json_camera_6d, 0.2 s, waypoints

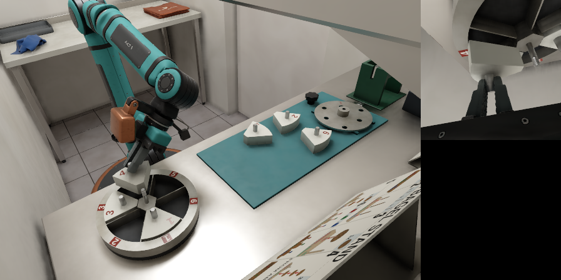R -199 64 712, -53 84 13, 57 47 -67, 13. Camera 583, -7 -79 -61
{"arm": {"position": [-0.199, 0.064, 0.712], "rotation": [0.621, 0.285, 0.730, 0.574, 0.468, -0.672], "gripper": 0.013}}

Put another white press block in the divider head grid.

{"arm": {"position": [-0.200, 0.068, 0.715], "rotation": [0.616, 0.292, 0.731, 0.574, 0.469, -0.671], "gripper": 0.000}}
